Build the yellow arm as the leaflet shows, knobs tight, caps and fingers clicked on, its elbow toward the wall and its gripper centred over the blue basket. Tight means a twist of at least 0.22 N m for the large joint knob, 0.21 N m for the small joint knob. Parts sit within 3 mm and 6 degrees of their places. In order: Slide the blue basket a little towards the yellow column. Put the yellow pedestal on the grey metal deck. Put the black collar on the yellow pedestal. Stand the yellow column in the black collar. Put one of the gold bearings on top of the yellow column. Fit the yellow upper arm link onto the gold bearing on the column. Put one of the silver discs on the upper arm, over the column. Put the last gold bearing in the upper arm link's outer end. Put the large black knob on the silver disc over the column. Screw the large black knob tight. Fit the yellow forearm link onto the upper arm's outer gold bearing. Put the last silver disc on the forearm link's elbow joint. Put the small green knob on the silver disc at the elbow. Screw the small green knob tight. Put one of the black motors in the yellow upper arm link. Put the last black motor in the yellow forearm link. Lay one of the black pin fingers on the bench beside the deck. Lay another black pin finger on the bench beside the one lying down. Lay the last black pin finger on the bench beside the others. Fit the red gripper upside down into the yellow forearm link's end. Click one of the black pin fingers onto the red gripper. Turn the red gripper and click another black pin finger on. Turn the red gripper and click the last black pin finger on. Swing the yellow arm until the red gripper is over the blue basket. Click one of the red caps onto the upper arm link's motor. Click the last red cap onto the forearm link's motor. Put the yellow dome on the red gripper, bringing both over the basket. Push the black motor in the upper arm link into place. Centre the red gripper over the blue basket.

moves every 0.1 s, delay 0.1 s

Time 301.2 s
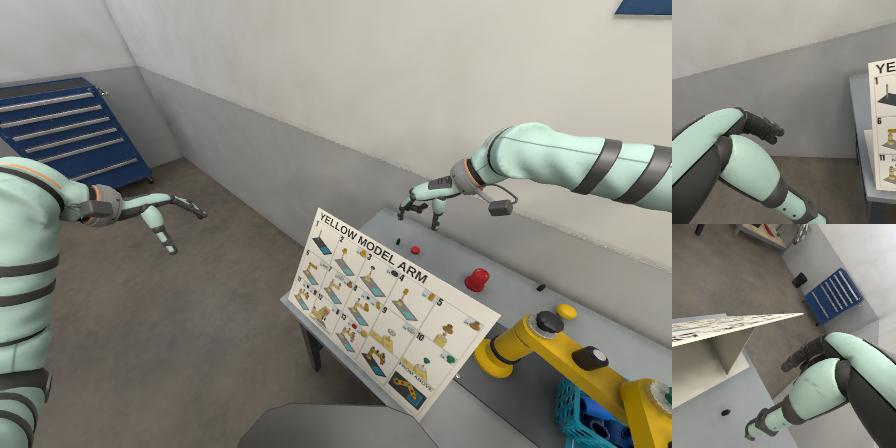C544 R546587340499600505408497539039t513503606i513573605m505536563e619538278 L427583328542591495488500401081t513510603i518411604m503410605e386598262 E502540

R512521543505514497500t499508499i500490499e486507517
R512521543505515496500t500510500i500495500
R512522543505515496500t500511500i500497500
R512526540505515496500t500502500i500497500
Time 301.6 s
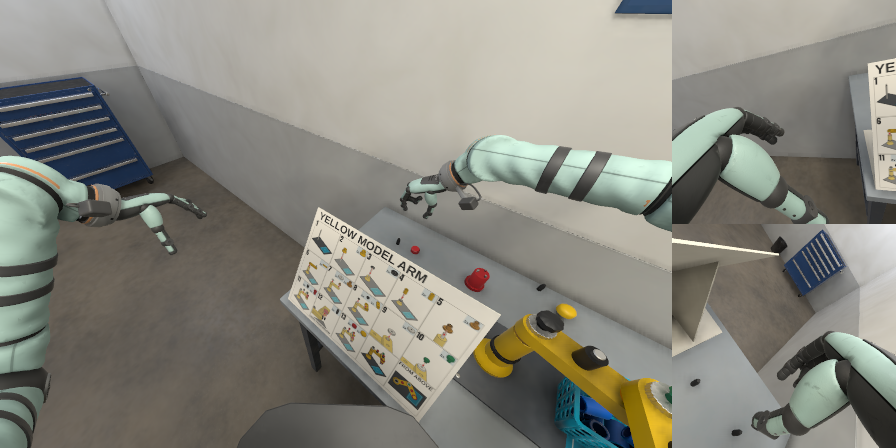C544 R552596360505599509418499557025t513511604i513560605m505536562e613542286 L427582328542591495488500401081t513510603i518411604m503410605e386598262 E502540

R511530537505515496500t501512498i502485496m500500498
R509535533504515496500t500503500i499500500m500501500
R508539528504515496500t500508499i500496499m500501500
R506543521504514496500t500499501i499507502m500500501
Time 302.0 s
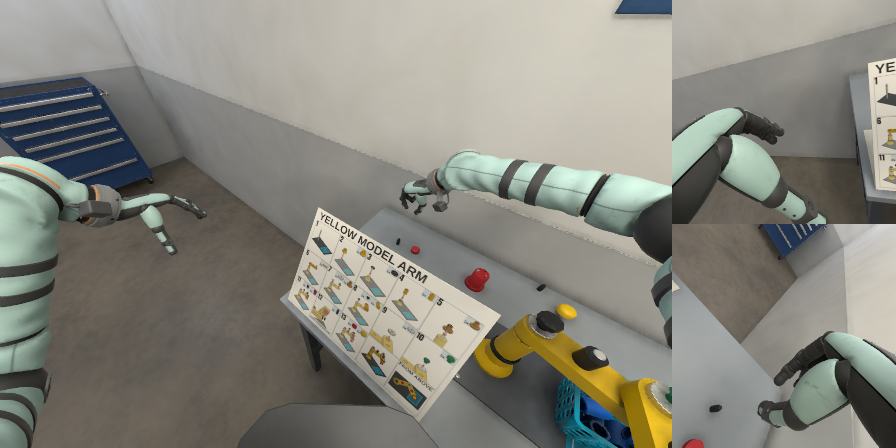C544 R557610377513598512433500574011t513521604i514552604m505537561e604549294 L427582328542591495488500401081t513510603i518411604m503410605e386598262 E502540

R504547515503512496500
R503549508503511496500e477525510
R501547504503509497500t500499500e478525508
R500538501502506498500
